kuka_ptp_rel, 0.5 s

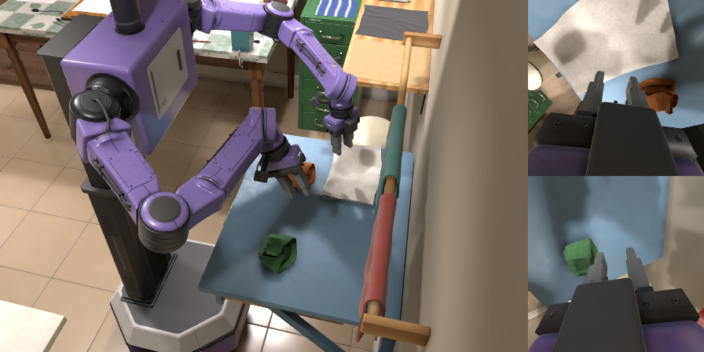R joints 72 44 95 122 -97 -103 21, 478 -103 968, 42 0 -91, 91 0 42, 31. L joints 69 40 97 90 -82 -97 45, 550 175 890, 9 2 -100, -58 -81 -7, 35. Torso joints 811. Base. Camera 648 -963 1865, -21 69 -70, 97 26 -3

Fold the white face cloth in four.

R: PTP_REL {A1 3.34, A2 8.99, A3 2.88, A4 4.36, A5 3.08, A6 1.85, A7 -5.57}
L: PTP_REL {A1 0.17, A2 -11.04, A3 -1.86, A4 -11.22, A5 -1.67, A6 1.90, A7 16.68}
L: GRIP(38.2)
